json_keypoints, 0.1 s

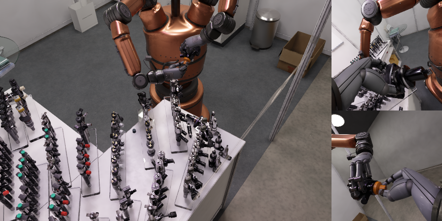R 477 -22 1099, -74 67 -6, 65 74 17, 3, tips 11 29 104, 13 51 105, 6 38 53, -9 36 47. L 426 10 1125, -31 -6 -95, -1 100 -6, 58, tips 21 -1 105, 20 -77 106, 6 -66 105, -8 -36 47. Camera 1441 -177 1884, -66 4 -75, 10 99 -3
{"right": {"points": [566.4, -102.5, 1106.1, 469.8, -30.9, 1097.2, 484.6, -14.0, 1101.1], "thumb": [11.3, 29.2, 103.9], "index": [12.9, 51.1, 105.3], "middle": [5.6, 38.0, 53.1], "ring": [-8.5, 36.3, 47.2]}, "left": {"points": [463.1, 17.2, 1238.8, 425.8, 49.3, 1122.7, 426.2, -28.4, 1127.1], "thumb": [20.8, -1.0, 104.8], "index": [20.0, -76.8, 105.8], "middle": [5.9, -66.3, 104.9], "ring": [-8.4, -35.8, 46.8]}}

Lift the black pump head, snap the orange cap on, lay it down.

{"right": {"points": [562.5, -98.7, 1107.8, 466.1, -27.1, 1099.7, 478.9, -12.2, 1103.2], "thumb": [15.0, 44.7, 98.2], "index": [16.0, 33.6, 98.3], "middle": [5.6, 38.1, 53.0], "ring": [-8.5, 36.4, 47.1]}, "left": {"points": [465.7, 16.4, 1242.4, 426.9, 42.0, 1127.3, 429.0, -21.4, 1130.0], "thumb": [17.0, -45.1, 95.9], "index": [18.8, -56.1, 104.7], "middle": [4.3, -49.1, 99.1], "ring": [-8.4, -35.3, 47.1]}}
